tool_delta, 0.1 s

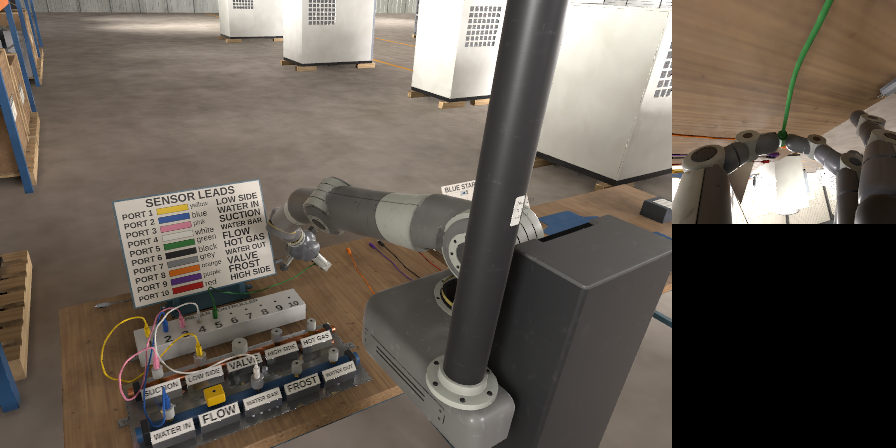R -37 850 1388, 34 78 52, -72 -13 68, 6, tips 0 -18 158, 30 95 176, 0 12 160, -30 102 174. Base. Camera 898, 1 45 89, 100 -3 0

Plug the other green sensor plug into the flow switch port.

R499488487500502499494t500509495i500500500m500489494r500505497 B500500500
